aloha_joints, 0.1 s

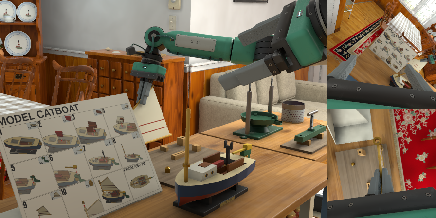R joints 75 38 -56 41 -99 87 -62, 794 -452 210, 17 29 -94, 87 -49 0, 5. L joints 14 62 22 144 72 -76 -127, 467 317 450, 83 -36 -43, -17 -89 42, 110. Torso joints 732. Camera 450 995 527, 18 -96 -23, -98 -19 2
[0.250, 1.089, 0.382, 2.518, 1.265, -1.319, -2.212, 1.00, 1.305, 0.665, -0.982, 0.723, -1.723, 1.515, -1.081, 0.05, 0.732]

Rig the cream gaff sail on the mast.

[0.250, 1.089, 0.382, 2.518, 1.265, -1.319, -2.212, 1.00, 1.363, 0.672, -0.984, 0.737, -1.720, 1.573, -1.056, 0.00, 0.732]
